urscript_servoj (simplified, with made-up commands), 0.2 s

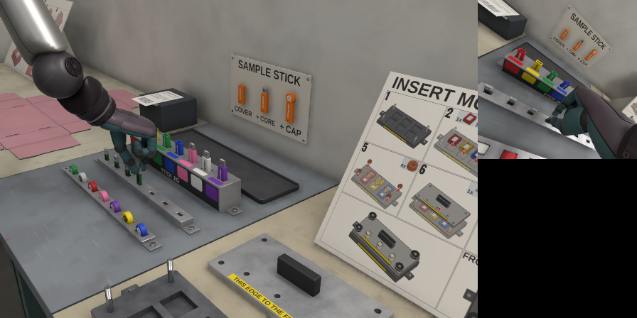R joints -30 51 -31 123 -19 -30 42, 509 13 54, 5 -1 -100, 99 -9 5, 0, tips 15 40 124, 17 55 126, 7 44 70, -9 40 62, -21 39 56. Torso joints 737. Base. Camera 145 -735 447, 58 70 -42, 78 -63 1
servoj([-0.5152, 0.8933, -0.5389, 2.1396, -0.3318, -0.5237, 0.7385])
rq_move(255)
set_thumb([0.015, 0.040, 0.124])
set_index([0.017, 0.055, 0.126])
set_middle([0.007, 0.044, 0.070])
set_ring([-0.009, 0.040, 0.062])
set_little([-0.021, 0.039, 0.056])
set_torso([0.737])
set_base([0.000, 0.000, 0.0000])

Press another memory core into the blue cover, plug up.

servoj([-0.4828, 0.7278, -0.5231, 2.1323, -0.4343, -0.3774, 0.7501])
set_thumb([0.016, 0.049, 0.122])
set_index([0.018, 0.047, 0.123])
set_middle([0.007, 0.044, 0.068])
set_ring([-0.009, 0.040, 0.059])
set_little([-0.020, 0.039, 0.054])
